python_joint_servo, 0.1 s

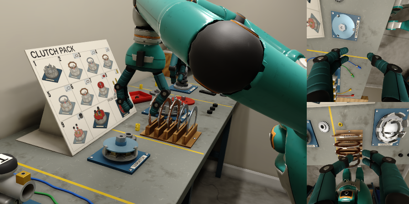R joints 140 62 -80 96 115 -98 159, 497 -117 184, 0 0 -100, -4 -100 0, 20, tips 0 -19 145, 12 18 146, -12 18 147. L joints 137 77 -81 101 -66 100 -123, 494 219 180, 0 0 -100, -100 -3 0, 44, tips 0 31 145, 12 -31 146, -12 -30 146. Torso joints 341. Base. Camera 277 854 406, 27 -91 -30, -95 -31 10
right.servo_j([2.440, 1.087, -1.403, 1.678, 2.003, -1.717, 2.768])
right.gripper.move(0.020)
right.move_thumb(0.000, -0.019, 0.145)
right.move_index(0.012, 0.018, 0.146)
right.move_middle(-0.012, 0.018, 0.147)
left.servo_j([2.399, 1.352, -1.413, 1.770, -1.158, 1.746, -2.141])
left.gripper.move(0.044)
left.move_thumb(0.000, 0.031, 0.145)
left.move_index(0.012, -0.031, 0.146)
left.move_middle(-0.012, -0.030, 0.146)
torso.move(0.341)
base.move(0.000, 0.000, 0.000)

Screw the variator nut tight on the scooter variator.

finish()
